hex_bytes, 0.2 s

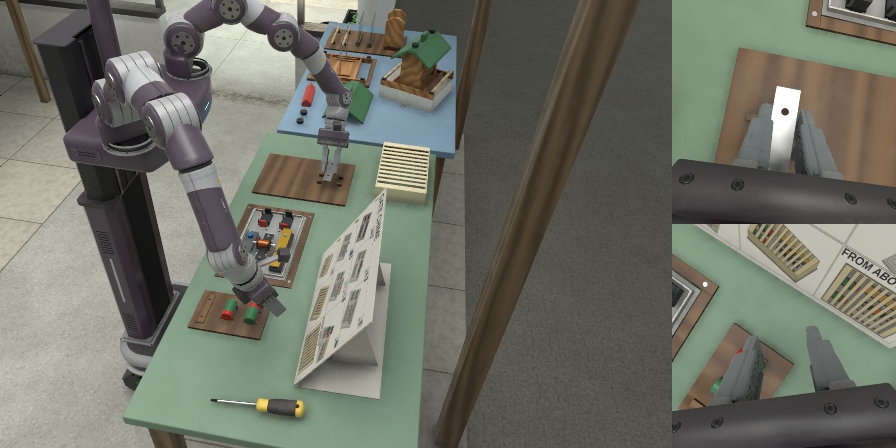R -100 958 805, 35 91 24, 57 0 -82, 44. L 26 1009 1401, -10 81 -58, -99 0 17, 25. Base. Camera 1074, 3 66 75, 100 -5 0

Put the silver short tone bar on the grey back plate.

80080080080080080085CA238EC86A8057F97FBD3E800800800
